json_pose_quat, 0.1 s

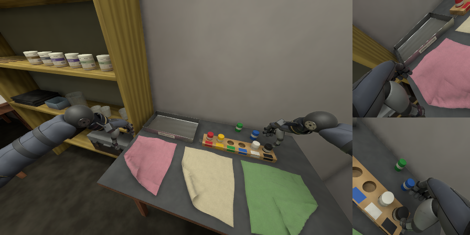R 588 -432 96, 0 0 -100, 100 0 0, 58, tips 15 10 124, 21 84 126, 4 84 126, -13 84 122, -27 85 109. L 510 283 124, 1 0 -100, -93 38 -1, 79, tips 15 1 125, 21 -94 126, 4 -94 125, -12 -95 122, -28 -95 107. Base. Camera 137 7 532, 81 6 -58, 8 -100 0
{"right": {"position": [0.588, -0.432, 0.096], "rotation": [0.000, -0.708, -0.707, 0.001], "gripper": 0.058, "thumb": [0.015, 0.010, 0.124], "index": [0.021, 0.084, 0.126], "middle": [0.004, 0.084, 0.126], "ring": [-0.013, 0.084, 0.122], "little": [-0.027, 0.085, 0.109]}, "left": {"position": [0.510, 0.283, 0.124], "rotation": [0.003, -0.559, 0.829, -0.004], "gripper": 0.079, "thumb": [0.015, 0.001, 0.125], "index": [0.021, -0.094, 0.126], "middle": [0.004, -0.094, 0.125], "ring": [-0.012, -0.095, 0.122], "little": [-0.028, -0.095, 0.107]}, "base": [0.000, 0.000, 0.000]}

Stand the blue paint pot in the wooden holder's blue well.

{"right": {"position": [0.629, -0.426, 0.098], "rotation": [0.000, -0.713, -0.701, 0.001], "middle": [0.004, 0.084, 0.125]}, "left": {"position": [0.511, 0.283, 0.123], "rotation": [0.003, -0.558, 0.830, -0.003], "thumb": [0.015, 0.000, 0.124], "little": [-0.028, -0.096, 0.107]}, "base": [0.000, 0.000, 0.001]}
